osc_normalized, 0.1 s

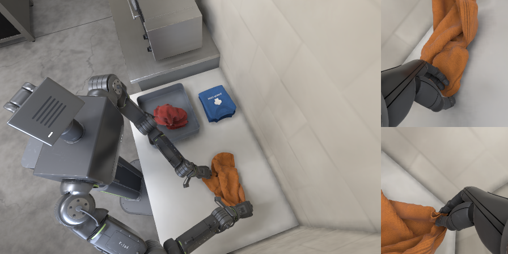R 648 -151 139, 22 9 -97, 90 36 24, 0, tips 13 32 105, 18 44 106, 3 44 107, -11 39 103, -23 40 92. L 451 -6 13, 0 0 -100, -100 -7 0, 23, tips 13 -22 104, 18 -57 105, 4 -57 105, -11 -56 102, -23 -58 92. Base. Camera 450 -215 1208, -7 39 -92, 100 6 -5

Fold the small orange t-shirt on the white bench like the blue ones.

[0.000, 0.000, 0.000, 0.000, 0.000, 0.000, 1.00, 0.000, 0.000, 0.000, 0.000, 0.000, 0.000, 0.000, 0.000, 0.000, 0.000, 0.000, 0.000, 0.000, 0.000, 0.000, 0.000, 0.000, 0.000, 0.000, 0.000, 0.000, 0.61, 0.000, -0.006, 0.000, 0.000, 0.012, 0.000, 0.000, 0.007, 0.000, 0.000, 0.009, 0.000, 0.000, 0.009, 0.000, 0.000, 0.000, 0.000]
